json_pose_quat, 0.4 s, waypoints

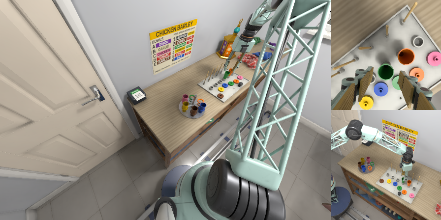R 901 -441 141, -1 1 -100, -19 -98 -1, 64. Base. Camera 53 205 736, 58 -4 -81, -7 -100 0
{"arm": {"position": [0.901, -0.441, 0.141], "rotation": [0.003, -0.996, 0.093, 0.006], "gripper": 0.064}, "base": [0.000, 0.000, 0.000]}

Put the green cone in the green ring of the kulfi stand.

{"arm": {"position": [0.901, -0.440, 0.102], "rotation": [0.000, -0.996, 0.092, 0.001]}}
